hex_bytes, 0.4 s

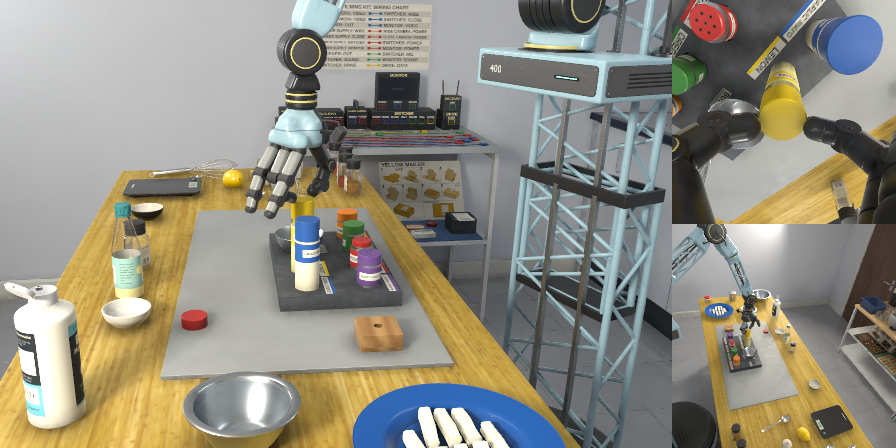R -60 366 1280, 0 100 0, -65 0 -76, 37, tips 0 -33 158, 30 113 167, 0 27 161, -30 104 171. Base. Camera 1455, 1 31 95, 100 -2 0

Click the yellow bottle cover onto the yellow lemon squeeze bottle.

7FE80287A800800800DB8800800800800800800800800800800800800800800800
